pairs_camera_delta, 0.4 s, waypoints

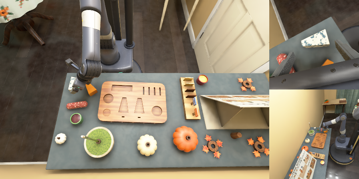R -313 -36 739, -60 22 77, 20 -89 41, 104. Base. Camera 734, 2 -41 -91

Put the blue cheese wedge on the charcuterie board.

position x=-32 y=+4 z=+34 rotation rx=-0.2 ry=+0.7 rz=+0.3 grip=-5 | base forward=+0 left=+0 turn_left=+0.0
